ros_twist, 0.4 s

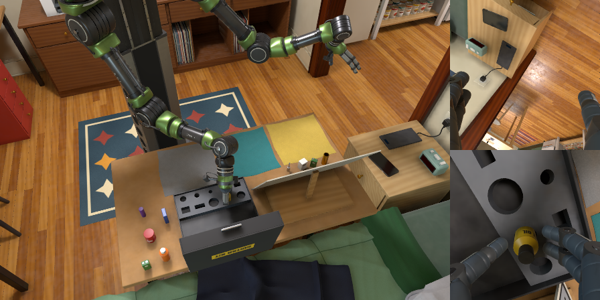R 636 -95 49, -1 2 -100, -74 67 2, 41, tips 0 -30 145, 12 29 147, -12 29 146. L 532 685 224, 33 34 -88, -94 6 -33, 126, tips 0 75 145, 12 -74 147, -12 -74 147. Base. Camera 1204 -511 1198, -51 38 -77, 63 78 -4

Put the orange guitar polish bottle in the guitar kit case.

right_twist: {linear: {x: 0.000, y: -0.002, z: 0.095}, angular: {x: 0.00, y: 0.00, z: 0.00}}
right_gripper: {position: 0.043}
right_thumb: {thumb_x: 0.000, thumb_y: -0.002, thumb_z: 0.003}
right_index: {index_x: 0.000, index_y: 0.000, index_z: 0.000}
right_middle: {middle_x: 0.000, middle_y: 0.002, middle_z: -0.002}
left_twist: {linear: {x: 0.000, y: 0.000, z: 0.000}, angular: {x: 0.00, y: 0.00, z: 0.00}}
left_gripper: {position: 0.126}
left_thumb: {thumb_x: 0.000, thumb_y: 0.000, thumb_z: 0.000}
left_index: {index_x: 0.000, index_y: 0.000, index_z: 0.000}
left_middle: {middle_x: 0.000, middle_y: 0.000, middle_z: 0.000}
cmd_vel: {linear: {x: 0.000, y: 0.000}, angular: {z: 0.000}}
